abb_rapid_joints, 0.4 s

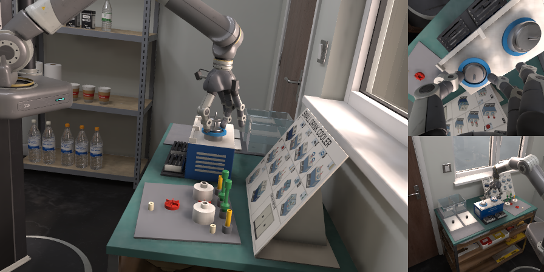R joints -44 42 -28 80 1 74 -82, 633 293 175, 1 2 -100, 27 96 2, 53, tips 0 -40 176, 30 94 176, 0 36 178, -30 95 176. Torso joints 729. Base. Camera 1107 -781 507, -41 86 -31, 88 46 11
MoveAbsJ [-44.4,42.3,-27.6,79.6,1.1,73.6,-81.9], vmax, fine, tool0;
g_MoveTo 52.6;
Set_thumb [0.0,-39.6,175.7];
Set_index [30.3,94.0,175.9];
Set_middle [0.0,36.3,178.1];
Set_ring [-30.3,94.8,176.1];
Set_torso [729.2];
Set_base [0.0,0.0,0.0];

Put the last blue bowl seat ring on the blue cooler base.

MoveAbsJ [-44.3,42.7,-27.5,79.7,1.4,73.0,-81.6], vmax, fine, tool0;
g_MoveTo 37.2;
Set_thumb [0.0,-34.4,174.5];
Set_index [30.3,98.5,174.4];
Set_middle [0.0,26.6,175.7];
Set_ring [-30.3,98.6,174.2];
